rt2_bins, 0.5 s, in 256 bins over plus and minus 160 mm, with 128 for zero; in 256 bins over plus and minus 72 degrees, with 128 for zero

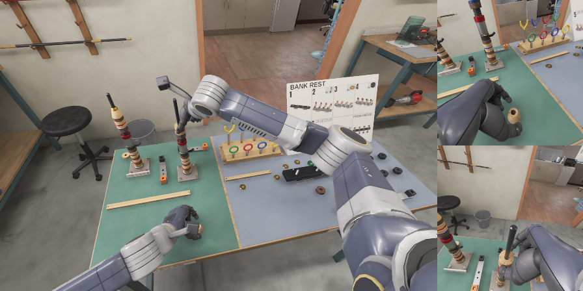R 618 0 248, 12 45 -88, 97 -26 0, 18, tips 16 22 125, 16 66 126, 6 44 65, -10 42 58, -21 41 53. L 382 -3 33, 0 -47 -88, -100 0 0, 28, tips 15 -17 125, 15 -77 126, 6 -44 74, -10 -40 66, -21 -39 59. Base. Head -12 45. Camera 113 -16 651, 69 -15 -71, -21 -98 0

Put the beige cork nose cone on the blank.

0 108 67 126 128 128 107 160 128 120 128 128 140 128 128 128 133 128 126 133 129 125 131 128 128 116 128 128 128 211 128 123 128 128 137 128 128 128 128 128 128 128 128 128 128 128 128 128 128 128
